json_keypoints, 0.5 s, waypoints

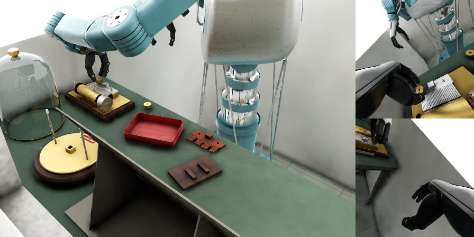R 323 -89 95, 0 0 -100, 100 0 0, 55, tips 15 12 124, 21 82 126, 4 82 125. L 470 198 81, 0 1 -100, 30 95 1, 26, tips 15 -26 124, 24 -68 125, 7 -67 125. Base. Camera -24 1140 617, 19 -80 -57, -98 -22 -1
{"right": {"points": [322.9, -88.8, 214.5, 285.4, -88.8, 94.6, 360.1, -88.8, 94.5], "thumb": [15.2, 12.1, 124.2], "index": [21.1, 81.8, 125.6], "middle": [4.2, 82.0, 125.4]}, "left": {"points": [470.4, 196.7, 200.8, 477.3, 220.1, 81.0, 463.3, 176.0, 80.5], "thumb": [15.5, -26.1, 124.2], "index": [24.3, -67.6, 125.2], "middle": [6.6, -67.2, 125.3]}, "base": [0.0, 0.0, 0.000]}

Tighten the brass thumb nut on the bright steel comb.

{"right": {"points": [322.8, -88.7, 214.7, 285.1, -88.7, 94.8, 360.3, -88.7, 94.7], "thumb": [15.3, 11.4, 124.4], "index": [21.1, 82.8, 125.7], "middle": [4.2, 82.2, 125.4]}, "left": {"points": [470.2, 197.3, 204.8, 453.6, 216.7, 84.8, 486.0, 177.6, 84.7], "thumb": [15.6, -24.0, 124.3], "index": [24.3, -69.7, 125.2], "middle": [6.6, -70.1, 125.3]}}
